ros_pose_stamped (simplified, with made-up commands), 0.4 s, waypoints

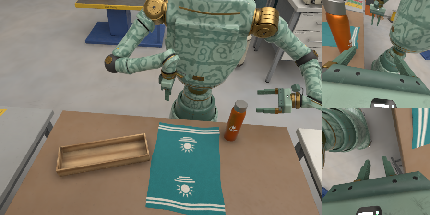R 272 -130 868, 0 1 -100, 100 -1 0, 36. L 281 286 935, -8 -95 -31, -100 9 1, 110. Base. Camera 1094 36 1627, -68 -17 -71, -24 97 0
right_pose: {position: {x: 0.2724, y: -0.1296, z: 0.8677}, orientation: {x: -0.709, y: -0.705, z: -0.003, w: 0.002}}
right_gripper: {position: 0.0360}
left_pose: {position: {x: 0.2810, y: 0.2860, z: 0.9345}, orientation: {x: 0.549, y: -0.595, z: 0.395, w: 0.435}}
left_gripper: {position: 0.1100}
base: {forward: 0.0000, left: 0.0000, turn_left: 0.000}

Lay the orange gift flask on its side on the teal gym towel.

right_pose: {position: {x: 0.2718, y: -0.1296, z: 0.8679}, orientation: {x: -0.709, y: -0.705, z: -0.003, w: 0.002}}
left_pose: {position: {x: 0.2804, y: 0.2859, z: 0.9348}, orientation: {x: 0.549, y: -0.595, z: 0.395, w: 0.434}}
base: {forward: 0.0569, left: -0.0011, turn_left: 0.040}
